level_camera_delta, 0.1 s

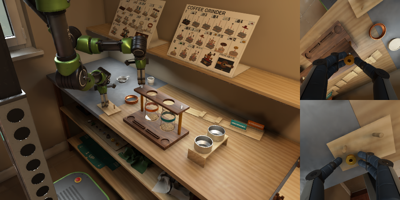R -285 776 1234, 0 100 1, 34 1 -94, 37, tips 0 -28 146, 12 27 147, -12 27 147. L -43 582 1157, 4 100 0, -1 0 100, 17, tips 0 17 145, 12 -16 147, -12 -17 146. Base. Camera 1623, 0 52 85, 100 0 0

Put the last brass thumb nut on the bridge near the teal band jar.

R500500500500500500501t500500500i500501500m500500500 L499506500500500500485t500491497i500509497m500508498 B500500500
